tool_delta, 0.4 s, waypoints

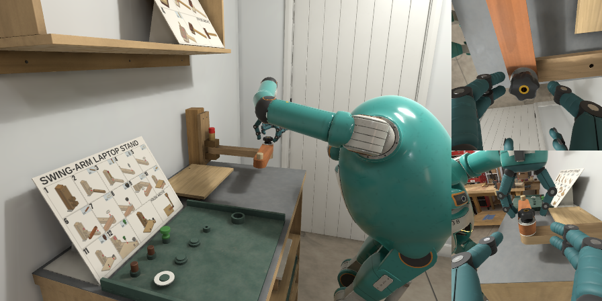R 223 329 1407, -34 17 -92, -94 0 35, 70, tips 0 -44 145, 12 42 147, -12 43 147. L 179 335 1299, -3 100 0, -86 -2 51, 62, tips 0 40 145, 12 -39 147, -12 -40 147. Base. Camera 510, -1 29 96, 100 3 0

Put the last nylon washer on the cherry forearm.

R500500500500500500501t500500500i500500500m500500500 L508500471500500499501t500501500i500500500m500501500 B500500500
